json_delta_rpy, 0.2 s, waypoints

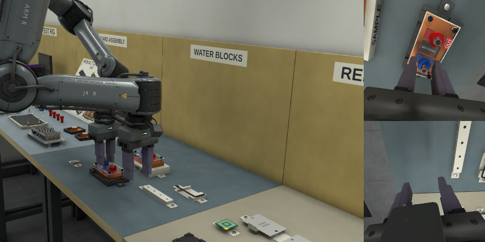R 245 -236 112, 0 0 -100, 99 14 0, 50. L 289 33 54, 0 -1 -100, -98 -20 0, 29. Base. Camera -278 -1084 505, 59 76 -25, 79 -61 3

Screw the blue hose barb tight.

{"right": {"position": {"x": 0.3, "y": -0.1, "z": 0.1}}, "left": {"position": {"x": 0.8, "y": 0.0, "z": 0.1}, "rotation": {"roll": 0.0, "pitch": 0.0, "yaw": 2.6}, "grip": 0.04}, "base": {"forward": 0.0, "left": 0.1, "turn_left": 0.0}}
